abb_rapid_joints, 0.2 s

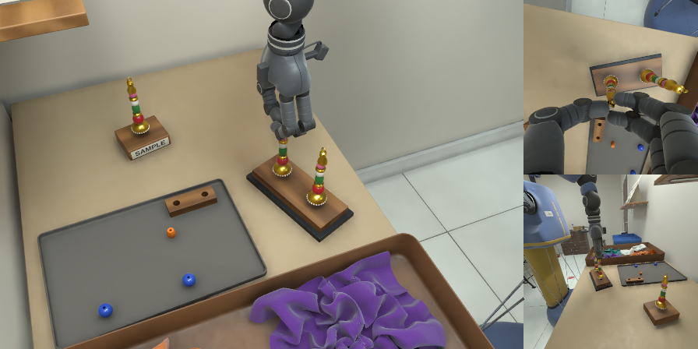R joints 120 52 -129 116 -69 9 39, 676 -363 170, 1 0 -100, -34 94 0, 0, tips 0 -13 158, 15 13 161, -15 6 159. Torso joints 707. Base. Camera 807 324 820, -9 -66 -75, -99 13 1
MoveAbsJ [119.9,52.0,-129.1,116.0,-69.1,9.0,39.4], vmax, fine, tool0;
g_MoveTo 0.4;
Set_thumb [0.0,-13.5,158.2];
Set_index [15.2,13.1,160.7];
Set_middle [-15.2,5.8,159.1];
Set_torso [706.7];
Set_base [0.0,0.0,0.0];

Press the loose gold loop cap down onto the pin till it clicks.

MoveAbsJ [119.8,52.1,-129.1,116.0,-69.0,8.9,39.4], vmax, fine, tool0;
g_MoveTo 0.0;
Set_middle [-15.2,6.0,159.1];
